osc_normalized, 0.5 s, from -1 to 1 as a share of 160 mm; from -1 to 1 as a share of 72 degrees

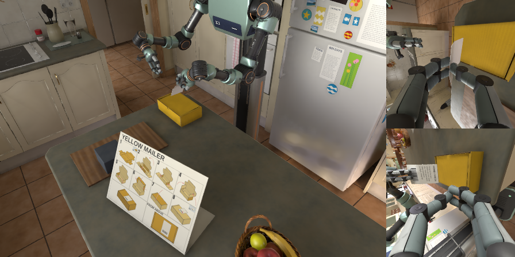R 499 -167 202, 0 79 -62, 0 -62 -79, 0, tips 0 -4 145, 12 4 146, -12 4 146. L 510 67 222, -4 -77 -64, 3 64 -77, 0, tips 0 6 144, 12 -6 146, -12 -6 146. Base. Camera 1207 1137 942, -45 -63 -63, -79 61 -4

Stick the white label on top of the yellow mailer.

[0.000, -0.004, 0.000, 0.000, 0.000, 0.000, 1.00, 0.000, 0.000, 0.000, 0.000, 0.000, 0.000, 0.000, 0.000, 0.000, 0.000, -0.004, 0.000, 0.000, 0.000, 0.000, 1.00, 0.000, 0.000, 0.000, 0.000, 0.000, 0.000, 0.000, 0.000, 0.000, 0.000, 0.000, 0.025]
